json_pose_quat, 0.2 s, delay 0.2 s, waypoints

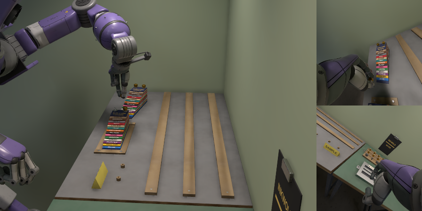R 349 -431 123, 0 -1 -100, 100 0 0, 16, tips 17 25 107, 17 69 108, 6 44 74, -10 40 66. L 470 229 106, 0 0 -100, 41 -91 0, 7, tips 15 -34 124, 24 -56 125, 6 -56 126, -10 -43 56. Base. Camera 706 -1086 558, -7 93 -35, 100 8 0
{"right": {"position": [0.349, -0.431, 0.123], "rotation": [0.002, 0.708, 0.706, -0.002], "gripper": 0.016, "thumb": [0.017, 0.025, 0.107], "index": [0.017, 0.069, 0.108], "middle": [0.006, 0.044, 0.074], "ring": [-0.010, 0.040, 0.066]}, "left": {"position": [0.470, 0.229, 0.106], "rotation": [0.000, 0.978, 0.210, 0.000], "gripper": 0.007, "thumb": [0.015, -0.034, 0.124], "index": [0.024, -0.056, 0.125], "middle": [0.006, -0.056, 0.126], "ring": [-0.010, -0.043, 0.056]}, "base": [0.000, 0.000, 0.000]}

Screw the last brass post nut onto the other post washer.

{"right": {"position": [0.348, -0.431, 0.123], "rotation": [-0.001, 0.708, 0.706, 0.000], "index": [0.017, 0.068, 0.108], "middle": [0.006, 0.044, 0.073]}, "left": {"position": [0.455, 0.168, 0.101], "rotation": [0.000, 0.971, 0.240, -0.002], "gripper": 0.000, "thumb": [0.015, -0.045, 0.121], "index": [0.023, -0.053, 0.124], "middle": [0.006, -0.051, 0.123]}, "base": [0.001, 0.000, 0.000]}
